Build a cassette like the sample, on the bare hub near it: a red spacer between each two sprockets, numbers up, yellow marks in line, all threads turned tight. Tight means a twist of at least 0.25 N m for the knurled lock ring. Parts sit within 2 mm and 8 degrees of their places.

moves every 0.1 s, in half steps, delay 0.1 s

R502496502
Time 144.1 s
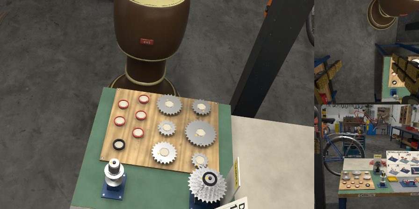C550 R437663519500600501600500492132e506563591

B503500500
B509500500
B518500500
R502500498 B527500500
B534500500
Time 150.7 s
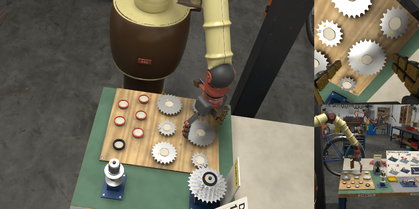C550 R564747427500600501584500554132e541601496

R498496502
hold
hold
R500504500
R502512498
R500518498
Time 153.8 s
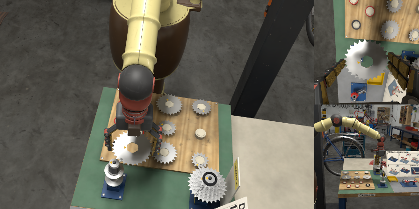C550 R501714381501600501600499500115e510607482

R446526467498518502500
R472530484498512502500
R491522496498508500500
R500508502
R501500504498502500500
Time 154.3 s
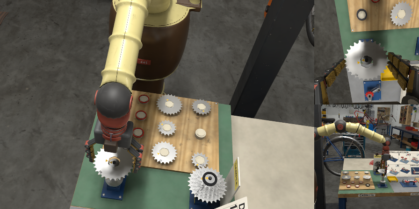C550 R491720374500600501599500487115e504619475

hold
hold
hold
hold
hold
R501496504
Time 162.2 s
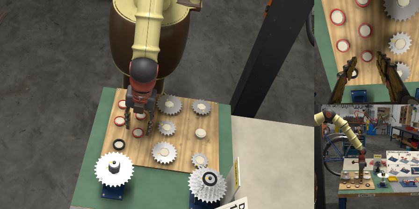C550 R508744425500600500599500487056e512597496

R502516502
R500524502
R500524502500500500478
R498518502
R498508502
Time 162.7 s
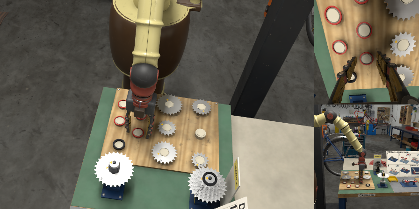C550 R509750425500600501599500487056e512600494

hold
hold
hold
hold
R498482498
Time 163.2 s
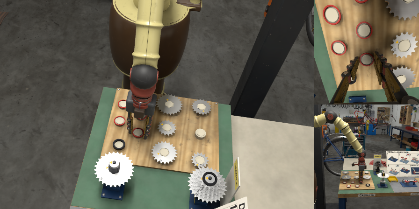C550 R508750425500600500599500487041e512601493

R496462493500500498492
R488434474
R480414457
R475404436
R471406423
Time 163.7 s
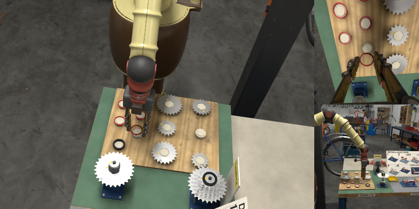C550 R506736418501600500599499487041e511597496

R466412413
R466416409
R465422407
R464430403
R462448404
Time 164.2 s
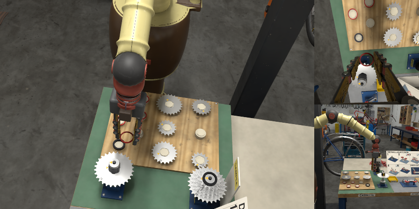C550 R498715394501600501599500487041e508599490

R464472412
R473506432
R482530455
R491534479
R497524497
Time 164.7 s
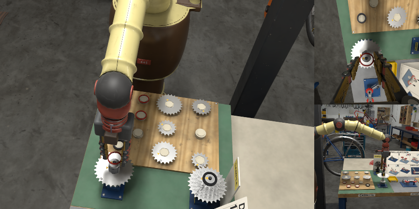C550 R491714375501600501599500487041e504615477

hold
R499502504
hold
hold
hold
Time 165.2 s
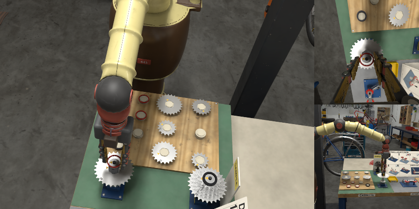C550 R491716375500600500599500487041e504617476

hold
hold
R501496506
hold
hold
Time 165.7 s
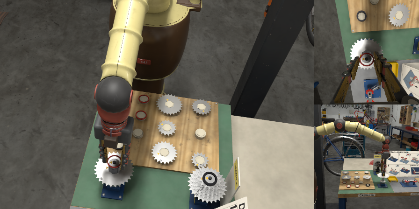C550 R491716375500600500599500487041e504617476

hold
R498498502
R498500502
R499502504
R499504504
R499506504
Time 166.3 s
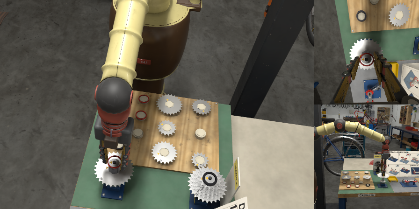C550 R491717375500600500599500487041e504617476

R498508502
R498508502
R498508502
R498506502
R499508504
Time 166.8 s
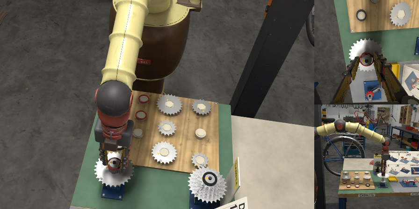C550 R491720375500600500599500487041e504618475

R499508504
R499508504
R499506504
R499508504
R499508504
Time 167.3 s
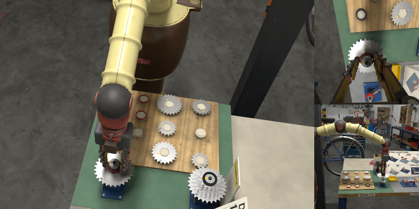C550 R491723375500600500599500487041e504619475

R501508504
R501508504
R499508504
R499506504
hold
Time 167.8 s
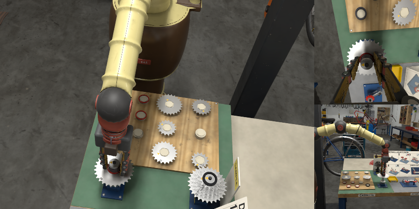C550 R491726375500600500599500487041e504620474

hold
R499498504500500500510
R499496504
hold
hold
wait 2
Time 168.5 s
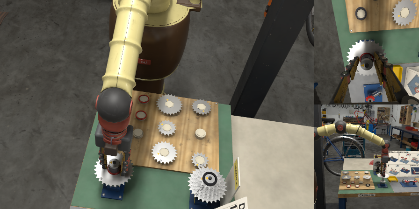C550 R491726375500600500599500487048e504620474

hold
hold
R500496502
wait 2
R498496502
R498494502
R498478502
R499460504
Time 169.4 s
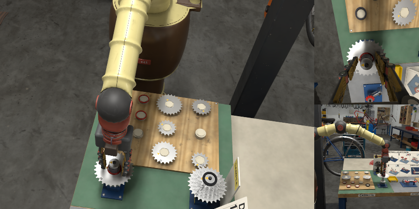C550 R491725375500600500599500487051e504620474

R501434506
R505424515500502500540
R522434542500508500540
R539460575500514500540
R553486601500524500540
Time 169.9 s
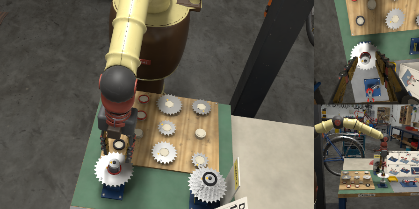C550 R495710383500600500598500482056e506606484

R560506614502532500540
R561524618502534500540
R560532614502534500540
R560536612502536498533
R560538612502536498500
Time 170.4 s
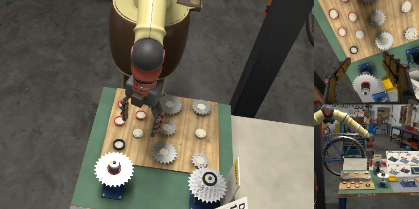C550 R510715409499600499590500456094e513592499

R558544612502534498500
R556546613502534500500
R557552610504534499500
R556554606502534498500
R551558601502534498500
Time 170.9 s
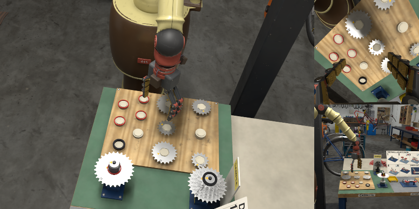C550 R526728438499600500571500430114e520585512

R548558594502534498500
R539554575502530498500
R529546555502524498500
R514536534502518500500
R506524517500512500500
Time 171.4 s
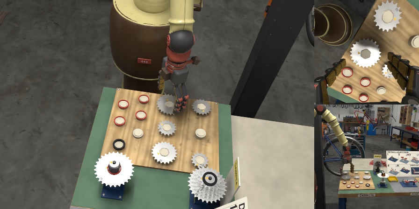C550 R536743457500600500550500414114e526586515

R501510506500508498500
hold
hold
hold
hold
R498498500
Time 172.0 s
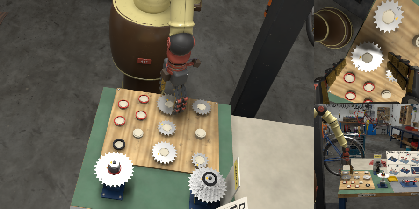C550 R537745459500600500546500411114e526587514

hold
hold
R498496500
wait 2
R498506502
R500514502
